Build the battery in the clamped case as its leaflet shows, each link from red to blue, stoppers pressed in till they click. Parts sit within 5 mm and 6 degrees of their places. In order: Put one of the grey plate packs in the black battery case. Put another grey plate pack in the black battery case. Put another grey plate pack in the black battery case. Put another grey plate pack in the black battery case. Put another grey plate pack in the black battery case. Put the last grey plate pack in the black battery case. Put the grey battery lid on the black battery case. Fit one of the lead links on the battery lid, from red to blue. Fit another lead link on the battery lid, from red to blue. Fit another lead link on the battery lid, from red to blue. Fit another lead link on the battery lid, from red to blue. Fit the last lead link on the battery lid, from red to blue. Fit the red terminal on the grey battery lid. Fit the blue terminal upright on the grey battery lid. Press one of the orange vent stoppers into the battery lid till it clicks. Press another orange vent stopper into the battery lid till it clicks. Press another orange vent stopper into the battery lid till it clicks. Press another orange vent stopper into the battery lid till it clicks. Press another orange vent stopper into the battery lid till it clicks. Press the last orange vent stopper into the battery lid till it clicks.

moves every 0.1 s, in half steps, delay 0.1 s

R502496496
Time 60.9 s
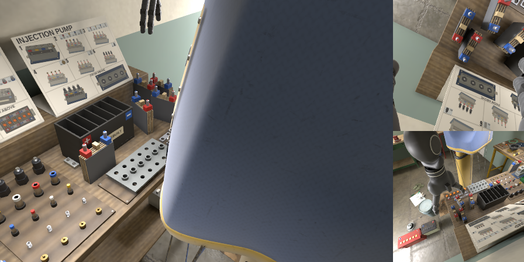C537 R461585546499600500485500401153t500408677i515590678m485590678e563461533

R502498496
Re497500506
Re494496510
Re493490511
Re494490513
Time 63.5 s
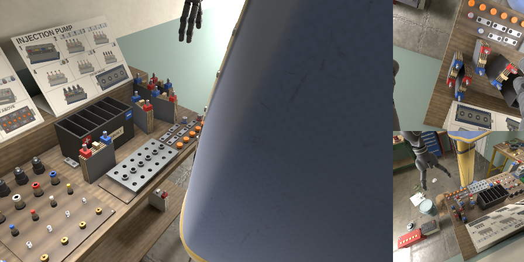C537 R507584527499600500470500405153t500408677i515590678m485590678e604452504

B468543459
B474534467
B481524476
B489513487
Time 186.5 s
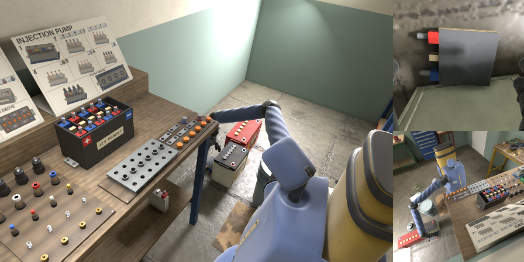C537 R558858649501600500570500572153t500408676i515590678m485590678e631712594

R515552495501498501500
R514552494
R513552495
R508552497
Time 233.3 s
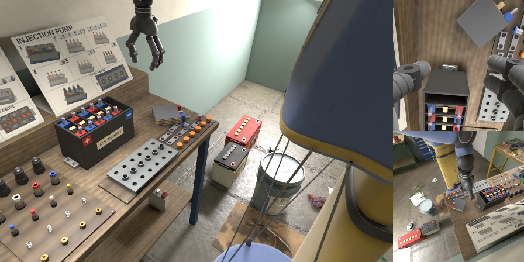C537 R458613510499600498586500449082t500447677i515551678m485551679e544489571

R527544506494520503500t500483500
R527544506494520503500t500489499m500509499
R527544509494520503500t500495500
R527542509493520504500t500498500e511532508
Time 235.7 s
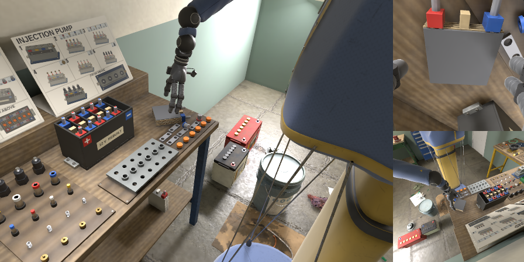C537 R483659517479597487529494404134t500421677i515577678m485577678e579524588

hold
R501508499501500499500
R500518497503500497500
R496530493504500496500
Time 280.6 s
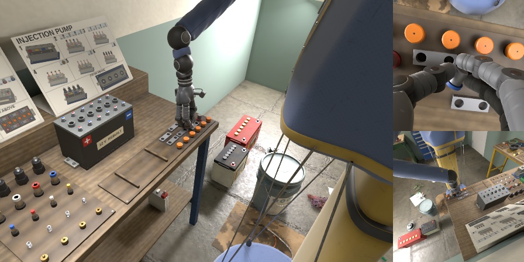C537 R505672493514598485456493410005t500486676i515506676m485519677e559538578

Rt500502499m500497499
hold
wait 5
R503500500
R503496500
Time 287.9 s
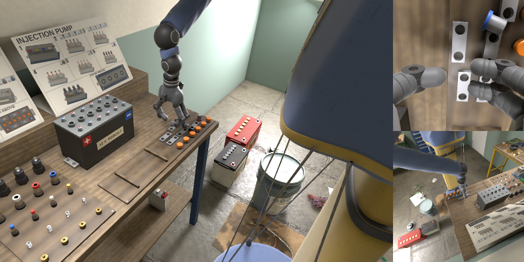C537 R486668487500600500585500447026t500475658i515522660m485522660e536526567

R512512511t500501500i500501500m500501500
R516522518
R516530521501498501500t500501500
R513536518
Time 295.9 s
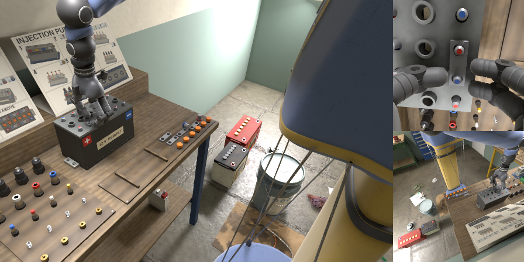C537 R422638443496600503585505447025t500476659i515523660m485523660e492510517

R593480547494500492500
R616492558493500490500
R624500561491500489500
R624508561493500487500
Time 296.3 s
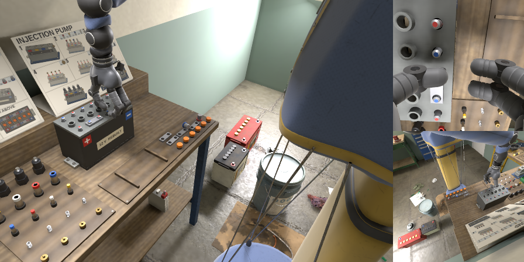C537 R438634451500600500585500447025t500476659i515523660m485523660e501507532

R617520557493500487500e549518564
R606534552493500487500
R593554545493500487500
R579576539491500486500
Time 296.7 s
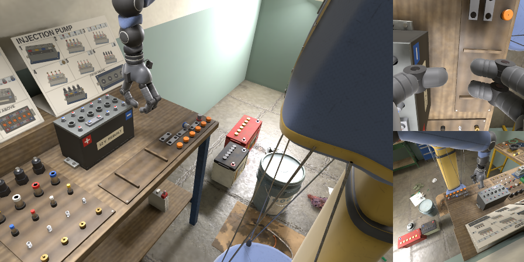C537 R462637462507600495584491447025t500476659i515523660m485523660e515509549

R564596531493500487500
R550612526494500489500e507578498
R540610519493500490500e500576489
R529590514496500493500e497562486
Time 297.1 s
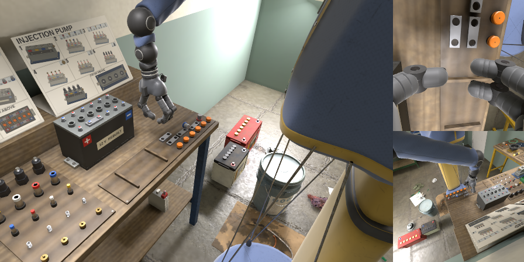C537 R475656469516598490583481448025t500476659i515523660m485523660e522523555

R517556508497500497500e494540486
R510524504
R503504503
hold
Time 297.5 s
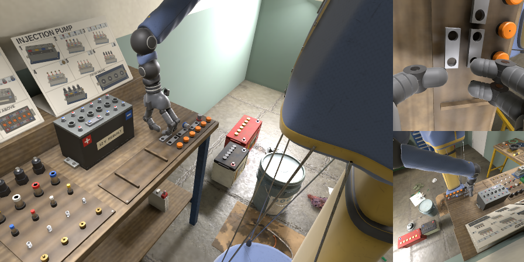C537 R479669470520597488582477449025t500476659i515523660m485523660e523531555

hold
hold
R507506507
R512514514500502500500
R516526521
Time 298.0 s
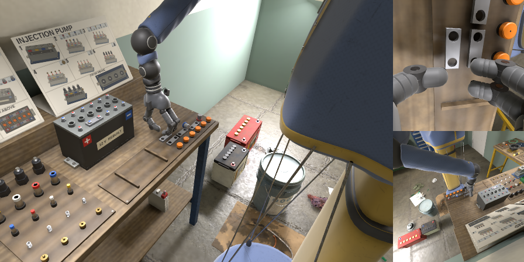C537 R479669471519597488583477448025t500476659i515523660m485523660e524531555

R515532522
R513536515
R509534508
R506528503500500500500
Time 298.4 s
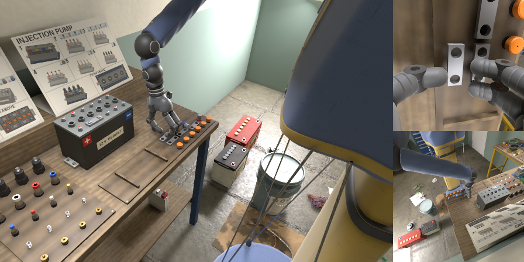C537 R482675475520597487582477448025t500476659i515523660m485523660e526534557

R501518501
R503510500
hold
Rt500498501
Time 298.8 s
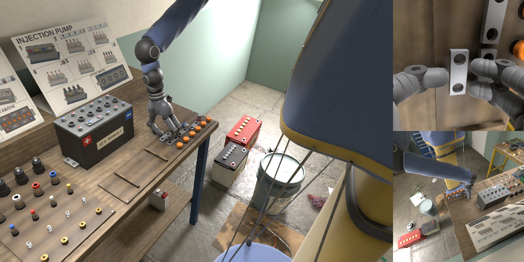C537 R482679475520597487582477448024t500477658i515523660m485523660e526537556

Rt500502501i500496500m500495500
Rt500503501i500495500
Rt500503501i500495500m500495500
Rt500503501i500495500m500495500
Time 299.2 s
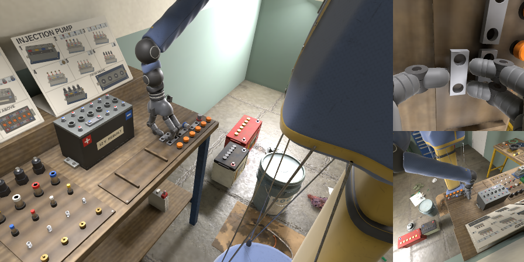C537 R482679475519597488582477448019t500479658i515520660m485520660e526537556

Ri500495500m500495500
Rt500498500i500499499m500499499
Rt500500499i500498498m500498498
R503504500t500503498i500497498m500497498
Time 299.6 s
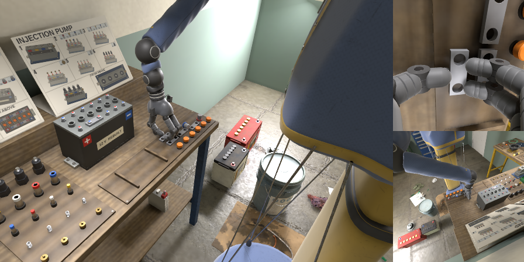C537 R482679475519597488582477448015t500480659i515517661m485517661e526537556

Ri500497498
Rm500496498
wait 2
R503494500
R503482500
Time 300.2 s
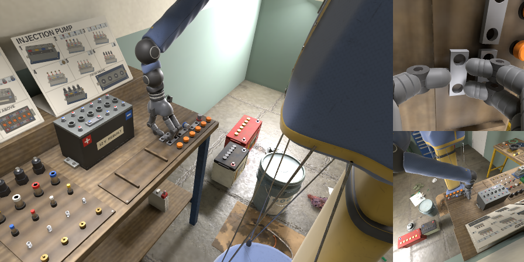C537 R482679475520597487582477448016t500480658i515517660m485517660e526537556

R496450499t500505498i500496498m500496498
R487420496e479448493
R476394493
R469384489
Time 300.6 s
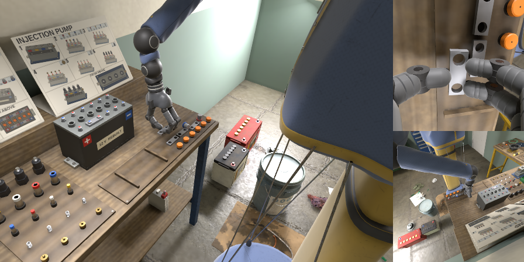C537 R480667474519597487582477448015t500480658i515517660m485517660e526531558

R459384485
R450392483
R437406479500498500500e448442456
R427426475
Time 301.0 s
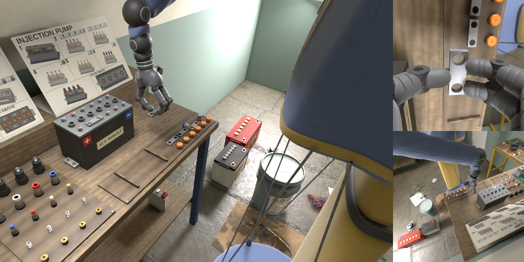C537 R470644471519597487582477448015t500480658i515517660m485517660e523517557

R413448469
R402466467
R390480464501500501500
R385490461
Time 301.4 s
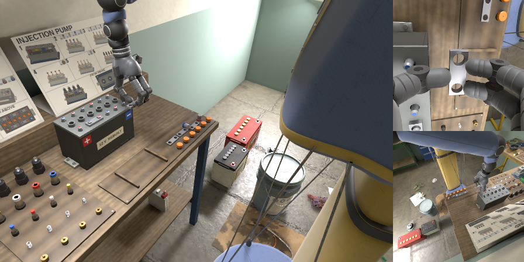C537 R451634464519597488582477448015t500480658i515517660m485517660e512509546

R382498459
R380500457
R377500457502500504500e418510360
R380500460e422506350
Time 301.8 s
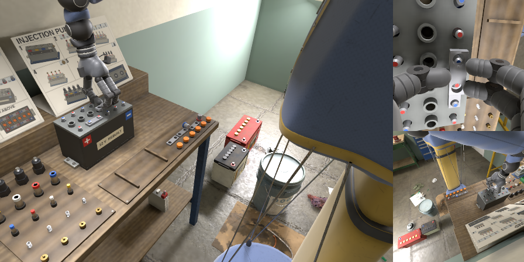C537 R425633456520597488582477448015t500480658i515517660m485517660e498510527

R387502461e430496336
R402506467e439508339
R433506477e456522372
R467510491
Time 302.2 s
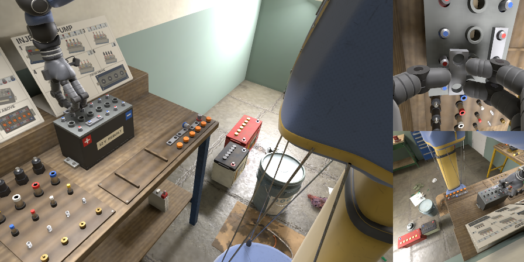C537 R404633448520597488582477448015t500480658i515517660m485517660e485508500

R493506502
hold
hold
hold
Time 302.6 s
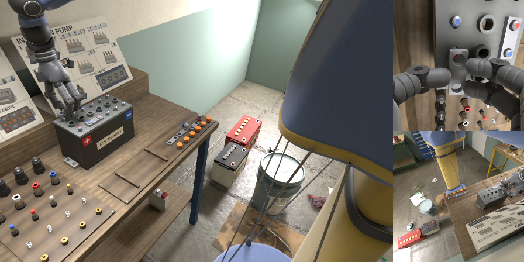C537 R400635447518598489583478448015t500480658i515517660m485517660e483509495

R504506501502500504500
R504508501503500506500
R506512503504500507500
R507516501506500506500
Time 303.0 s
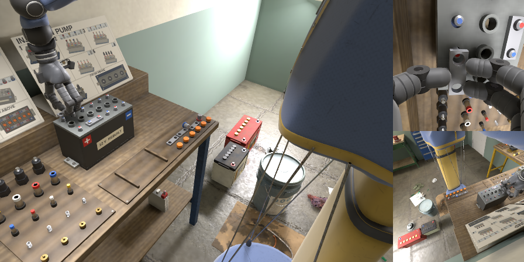C537 R399636447516598490583481448015t500480658i515517660m485517660e484509496

R506522503
R504522501
R504516501
R504510501
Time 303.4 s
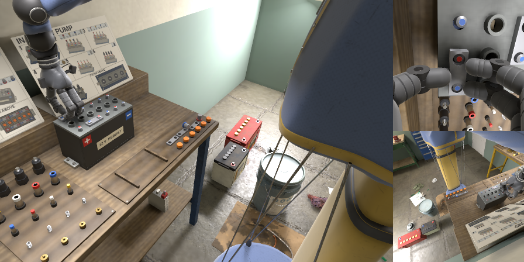C537 R399640447514599492584484447015t500480658i515517660m485517660e484511496

hold
R506502503
hold
hold
Rt500504498i500497500m500497500
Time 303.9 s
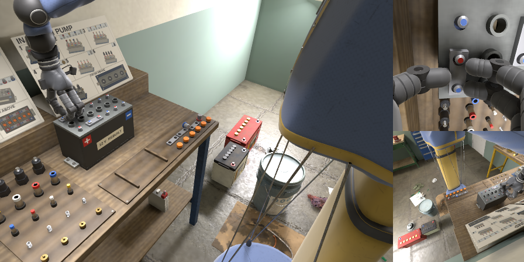C537 R399641447514599492584484447015t500480658i515517660m485517660e484512496

Rt500501499i500499500m500499500
Rt500499500i500501500m500501500
Rt500497500i500502499m500502499
Rt500496500i500504499m500504499
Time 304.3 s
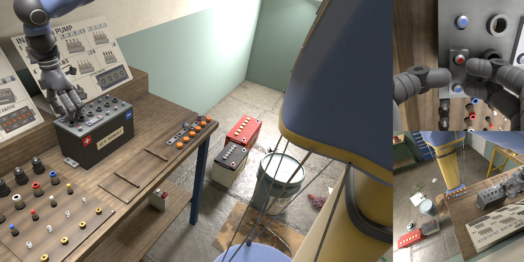C537 R399641447514599492584484447016t500479658i515517660m485517660e484512496

Ri500505500m500505500
hold
hold
hold
Rt500500501
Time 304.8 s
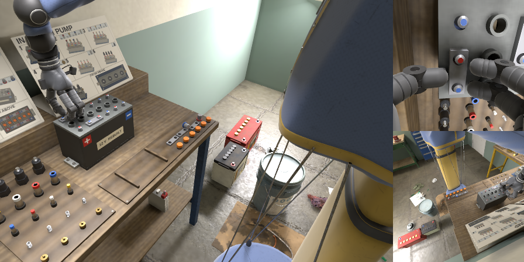C537 R399641447514599492584484447025t500476658i515523660m485522660e484512496

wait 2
R506498503
R509484503
R518468504
R551462510
R590468519499500499500
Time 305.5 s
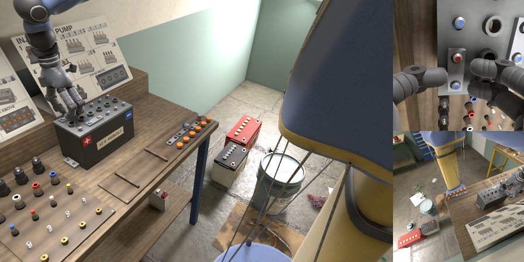C537 R400637447513599492584484447024t500476659i515523660m485522660e485509498

R622480526497500497500
R636488528e539494584
R641494527497500494500e541498578
R639500525e543504574
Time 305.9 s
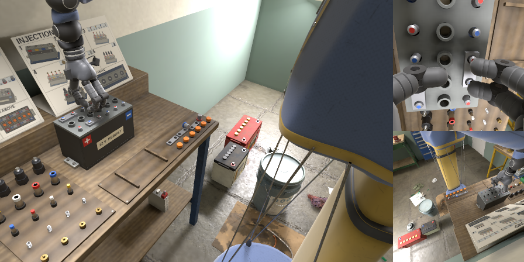C537 R422632451513599492584484448024t500476659i515523660m485523660e494504520

R638514527497500494500e544516567
R631516526497500494500
R624542524
R612560522497500494500
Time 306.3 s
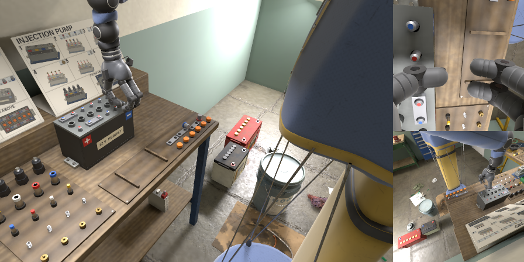C537 R449634456515598490583482448025t500476659i515523660m485523660e506504539

R602582520497500494500
R594596518497500494500
R588608515e514574511
R582608515
